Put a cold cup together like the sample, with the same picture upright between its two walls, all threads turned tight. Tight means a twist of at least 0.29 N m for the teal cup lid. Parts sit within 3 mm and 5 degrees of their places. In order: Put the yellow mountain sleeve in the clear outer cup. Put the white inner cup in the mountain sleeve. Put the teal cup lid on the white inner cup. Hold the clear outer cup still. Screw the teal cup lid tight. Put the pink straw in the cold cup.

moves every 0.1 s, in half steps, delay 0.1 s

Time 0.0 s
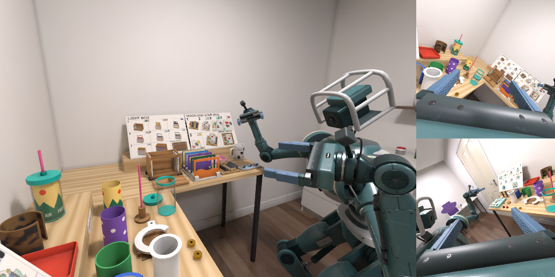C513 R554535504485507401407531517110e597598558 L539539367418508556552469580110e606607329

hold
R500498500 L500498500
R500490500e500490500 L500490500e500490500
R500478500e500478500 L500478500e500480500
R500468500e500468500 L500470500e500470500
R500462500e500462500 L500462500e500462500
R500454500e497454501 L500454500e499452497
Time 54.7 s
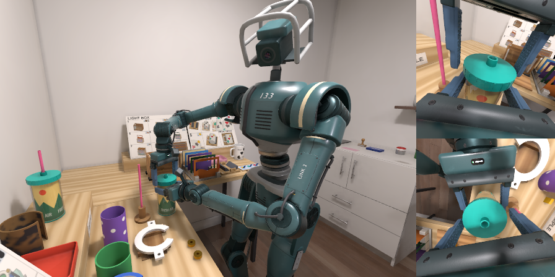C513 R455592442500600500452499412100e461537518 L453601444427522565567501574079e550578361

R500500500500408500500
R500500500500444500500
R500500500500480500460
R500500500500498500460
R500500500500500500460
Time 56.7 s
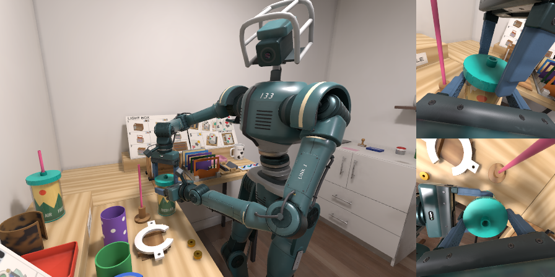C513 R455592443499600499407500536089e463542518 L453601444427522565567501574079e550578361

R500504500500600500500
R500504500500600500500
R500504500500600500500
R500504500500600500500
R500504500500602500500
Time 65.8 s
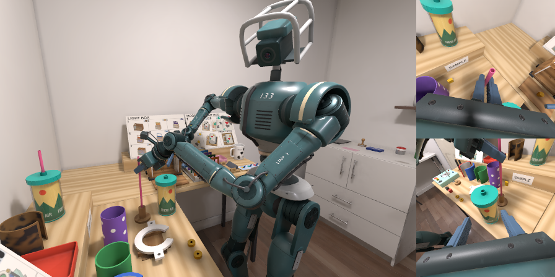C513 R462585466482553417402501522066e505515565 L430577429427564526534500594007e528566373

L502414501e468452488
L502404501e463438480
L503404502498502499500
L512404507498506499500
L531416523500510500500
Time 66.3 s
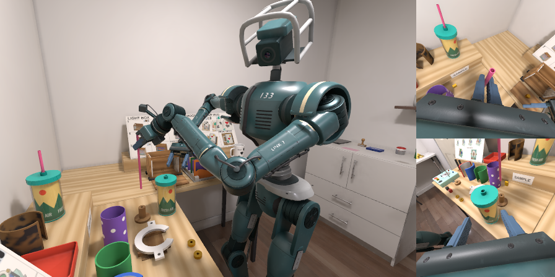C513 R462586466482553417402501522066e505515565 L431550429428564527535501594007e519552369

L550430537500516500500
L568456547500522500500
L576482552500526500500
L569502548500524500500
L555512537500520500500
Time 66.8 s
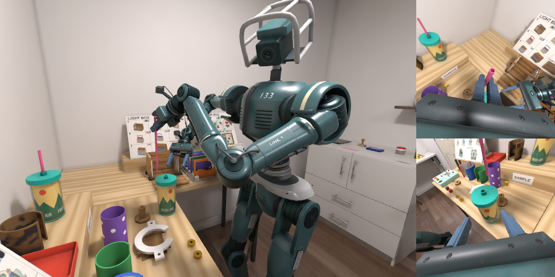C513 R462585466482553417402501521066e505515565 L447537440434563540552501586007e516547369

L532520521
L511522509501504498500e510520503
L501516503
hold
hold
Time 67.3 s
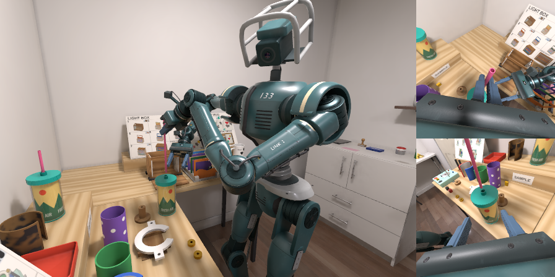C513 R462586466482553417402501522066e505515565 L452541444437564544558500582007e519552369

hold
L501506498
L501512498
L498514499
L498514499
L500518500
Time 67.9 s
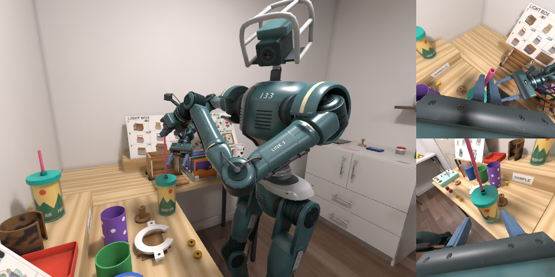C513 R462585466482553417402501522066e505515565 L452543444437564544558500582007e519553369

L500520500
L500524500
L502526501
L500526500
L500530500
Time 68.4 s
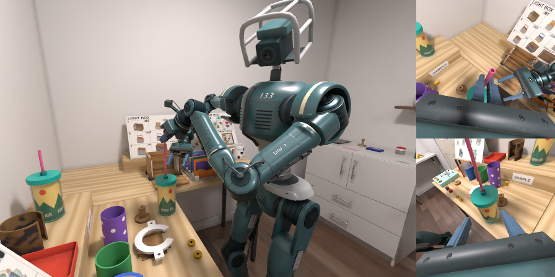C513 R462585466482553417402501522066e505515565 L452550444437564544558500582007e522556368

L500544500
L500558500
L500566500
L500568500
L500566500
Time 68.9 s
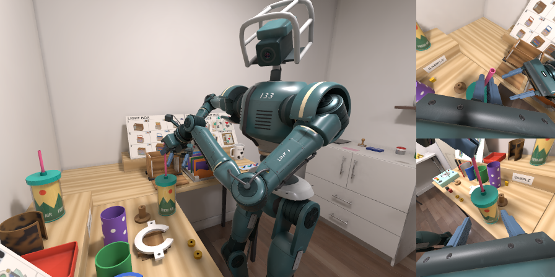C513 R462585466482553417402501522066e505515565 L452564444437564544558501582007e527562367

L500568500
L501564498
L501558498
L500544500
L500528500
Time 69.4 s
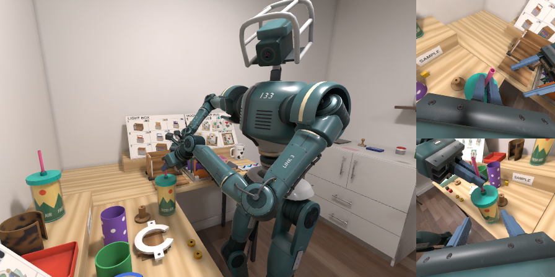C513 R462585466482553417402501522066e505515565 L452580444437564544558500582007e534569366

L500514500
L500504500500500500526
hold
hold
hold
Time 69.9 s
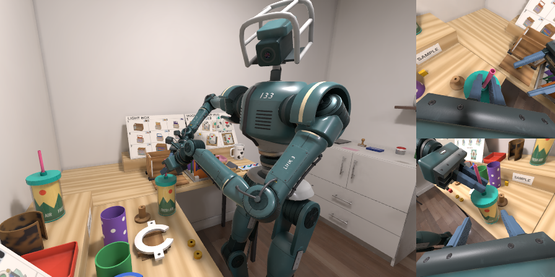C513 R462586466482553417402501522066e505515565 L452584444437564544558501582020e535570366

hold
hold
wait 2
L507498495
L519496488500500500503
L532492477
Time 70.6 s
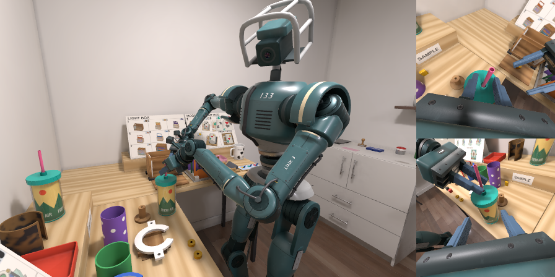C513 R462586466482553417402501522066e505515565 L454583443437564544558501582033e536570366

L542486469500500500510
L544482468
L542480471500500500514
L537480476
L532482477500500500516
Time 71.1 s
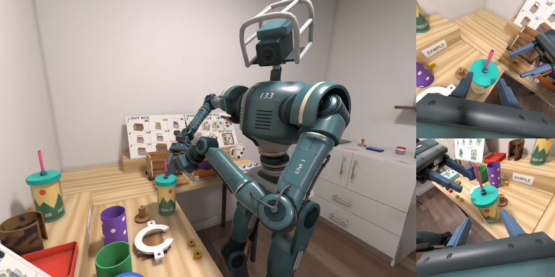C513 R462585466482553417402501521066e505515565 L464579436437563544558501582059e543571358

L529482478
L529482478500500500509
L525484482
L519490488
L510496494
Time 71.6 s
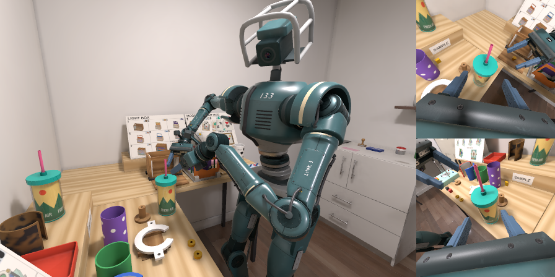C513 R462585466482553417402501522066e505515565 L472574430436563544558501582077e548571351

hold
hold
hold
hold
hold
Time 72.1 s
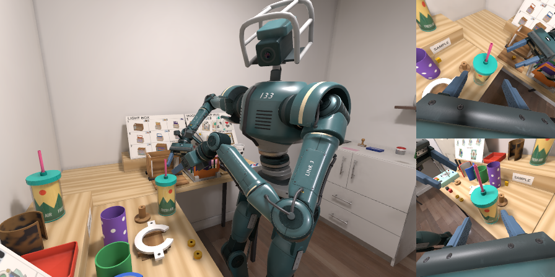C513 R462585466482553417402501522066e505515565 L473574430436563544558501582077e548571350

hold
hold
hold
hold
hold
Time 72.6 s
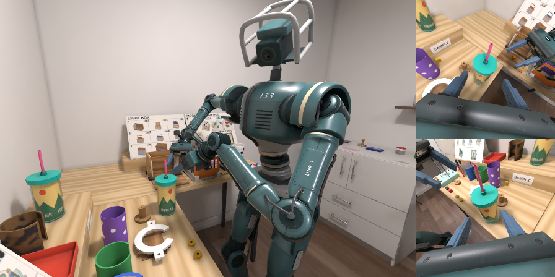C513 R462585466482553417402501522066e505515565 L473574430436563544558501582077e548571351

done
